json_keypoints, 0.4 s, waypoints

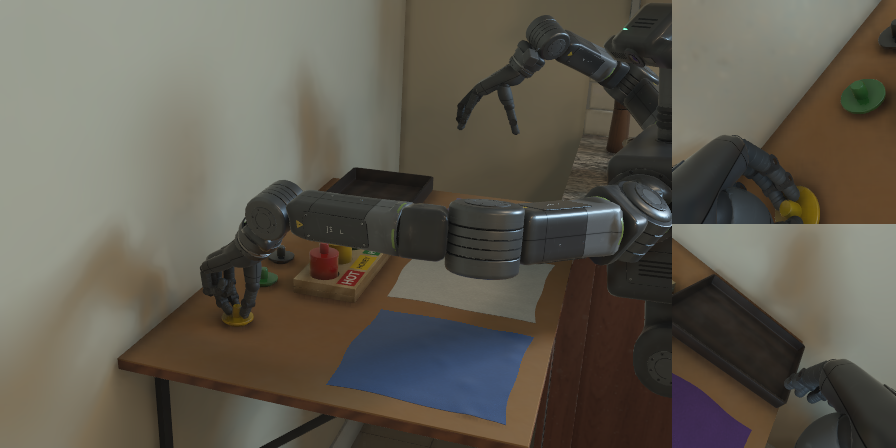R 454 -195 1084, 0 0 -100, 97 22 0, 96, tips 15 -12 123, 21 106 124, 4 106 125, -13 107 122, -28 104 102. L 558 539 927, 0 0 -100, -99 12 0, 11, tips 15 -33 124, 23 -59 125, 6 -60 125, -10 -40 66, -22 -40 59. Base. Camera -210 1457 1531, 50 -79 -36, -84 -54 1
{"right": {"points": [453.9, -194.6, 1203.6, 397.3, -207.4, 1083.6, 510.4, -181.6, 1083.6], "thumb": [14.9, -12.0, 123.1], "index": [21.1, 105.6, 124.2], "middle": [3.9, 106.3, 125.3], "ring": [-12.6, 106.7, 121.6], "little": [-28.2, 104.3, 102.2]}, "left": {"points": [558.0, 539.4, 1046.7, 542.1, 541.3, 926.8, 573.3, 537.5, 926.7], "thumb": [15.2, -33.1, 124.4], "index": [23.5, -59.4, 125.3], "middle": [6.1, -59.7, 125.2], "ring": [-9.8, -40.0, 66.0], "little": [-21.8, -39.6, 59.2]}, "base": [0.0, 0.0, 0.000]}

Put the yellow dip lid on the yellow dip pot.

{"right": {"points": [454.1, -195.4, 1203.4, 397.6, -207.9, 1083.3, 510.8, -182.7, 1083.4]}, "left": {"points": [558.8, 539.4, 1046.4, 548.6, 540.7, 926.4, 568.4, 538.3, 926.4], "thumb": [16.1, -45.7, 120.8], "index": [22.7, -54.0, 123.6], "middle": [6.2, -54.1, 122.9], "ring": [-9.8, -40.0, 63.0], "little": [-20.8, -39.6, 56.2]}}
